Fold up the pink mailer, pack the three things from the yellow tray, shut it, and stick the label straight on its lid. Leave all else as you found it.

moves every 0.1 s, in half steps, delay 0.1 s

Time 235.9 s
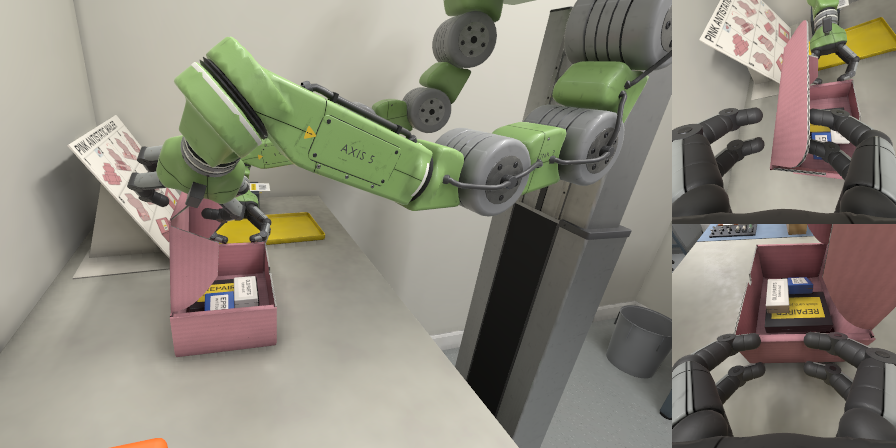C523 R452587415520557420403499475042t519470629i518528629m482529631r482471630e513527473 L451544368454560566589536529043t519529631i518471631m482471631r482529631e548528360

Rt500501502 L549500513
L541492512498502498500
Ri500504502 L517482510491502489500
Ri500504503 L493474511484502480500
R504512498 L479468512480500476500
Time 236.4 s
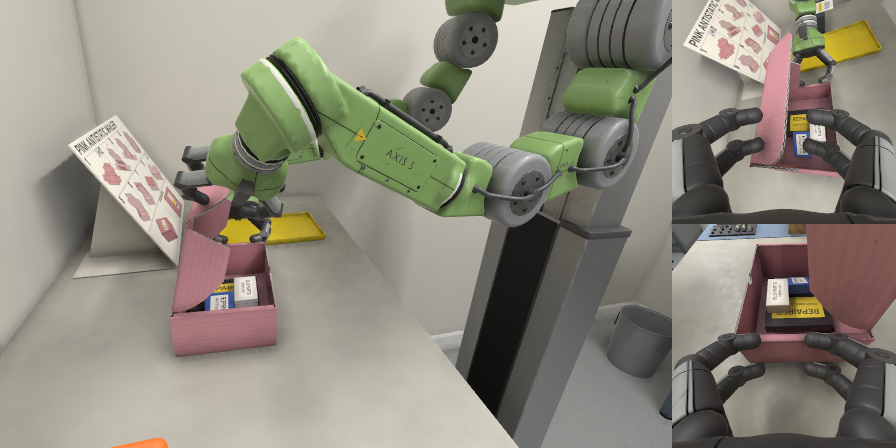C523 R453587415520557420403499475042t519471630i518528630m482529631r482471630e512527473 L460542371457565563590533527043t519529631i518471631m482471631r482529631e551527362

Rt500501502i500504503 L479470510478500478500
Ri500505503 L487480507485500486500
Rt499501502
Ri500506503
L500500498500500500500
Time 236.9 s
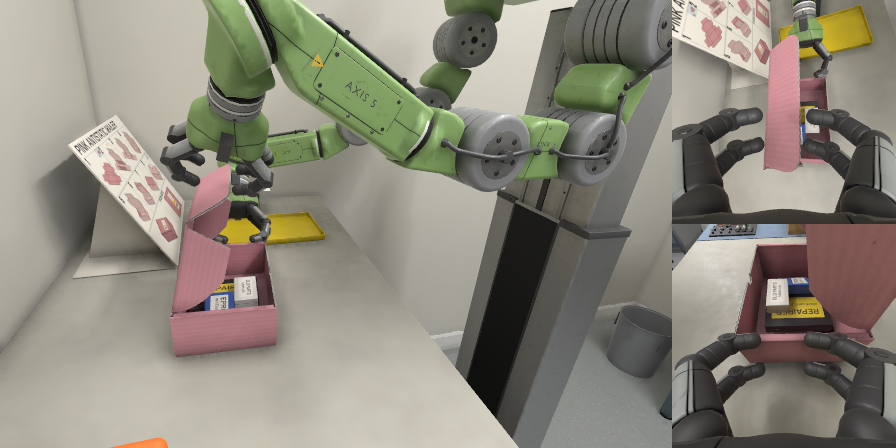C523 R452587415520557420403499475042t518470630i518528630m482529631r482471630e512527473 L457538373466577555594525524043t519529631i518471631m482471631r482529631e545519364

Ri500506503 L498496500
L485482513496498498500
Ri500507503 L469470525490498495500
Rt500502502 L454478538489498493500
L448498543489498493500
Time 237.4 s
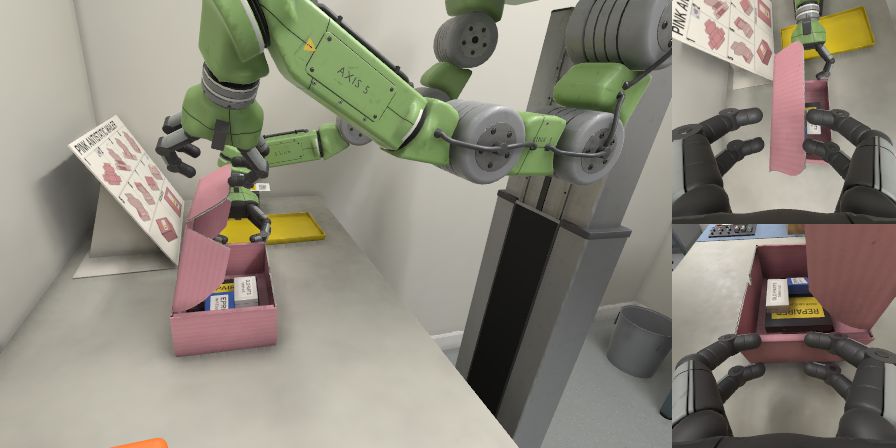C523 R452587415520557420403500476042t518470631i518528630m482529631r482471630e512527473 L453534376468580551594523523043t519529631i518471631m482471631r482529631e539514366

Ri500507503 L443514547490496495500
L445520547490496497500
L459528544492498497500
L480534538
L505536531500498498500
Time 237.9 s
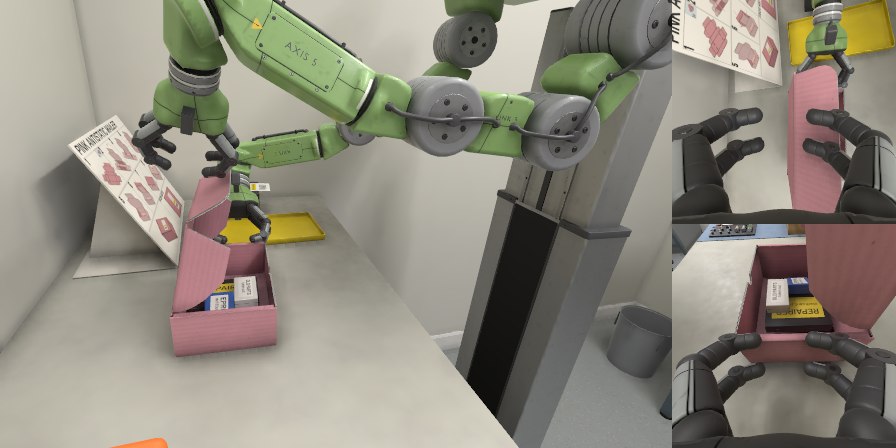C523 R452587415520557420403499476043t518470631i518529631m482529631r482471630e513527473 L441539388471585544595520523042t519529631i518471631m482471631r482529631e531511372

Rt500502501 L526534523500498496500
L539532516501500494500
L545530512503500492500
Ri500506502 L545532511503500492500
L541534508503500490500
